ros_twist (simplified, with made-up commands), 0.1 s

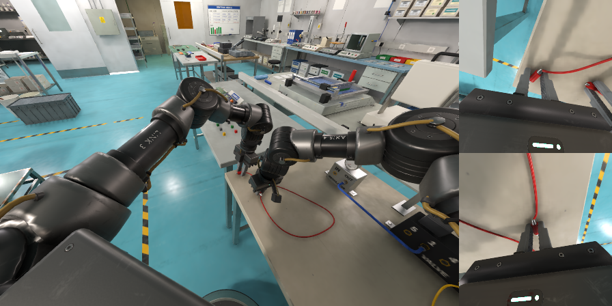R 517 60 15, 14 14 -98, -70 71 0, 12. L 590 166 14, -16 11 -98, -56 -83 0, 22. Base. Camera 128 32 546, 69 29 -66, 38 -92 0

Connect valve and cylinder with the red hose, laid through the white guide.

right_twist: {linear: {x: 0.000, y: 0.000, z: 0.000}, angular: {x: 0.00, y: 0.00, z: 0.00}}
right_gripper: {position: 0.000}
left_twist: {linear: {x: -0.005, y: -0.003, z: 0.000}, angular: {x: -0.01, y: 0.00, z: -0.75}}
left_gripper: {position: 0.000}
cmd_vel: {linear: {x: 0.000, y: 0.000}, angular: {z: 0.00}}
